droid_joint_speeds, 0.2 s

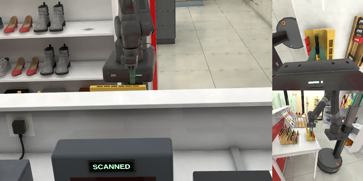R joints -19 32 109 0 39 -72, 437 60 110, 0 0 -100, 100 1 0, 11. Torso joints 475. Base. Camera 2020 252 751, -91 -10 -40, -9 99 -5

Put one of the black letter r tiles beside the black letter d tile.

[0.00, 0.09, 0.02, 0.00, -0.12, 0.00, 0.94, 0.000, 0.000, 0.000, 0.00]
